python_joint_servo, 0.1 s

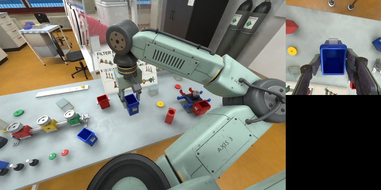R joints 81 107 -57 127 125 -103 46, 527 -60 219, 0 1 -100, -16 99 1, 52. Torso joints 619. Base. Head -17 46. Camera 233 -23 549, 67 -20 -72, -29 -96 0
arm.servo_j([1.416, 1.870, -0.997, 2.222, 2.174, -1.802, 0.810])
arm.gripper.move(0.052)
torso.move(0.619)
base.move(0.000, 0.000, 0.000)
head.move(-0.298, 0.801)

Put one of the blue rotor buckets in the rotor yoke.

arm.servo_j([1.541, 1.869, -1.016, 2.164, 2.149, -1.822, 0.653])
arm.gripper.move(0.043)
head.move(-0.297, 0.801)
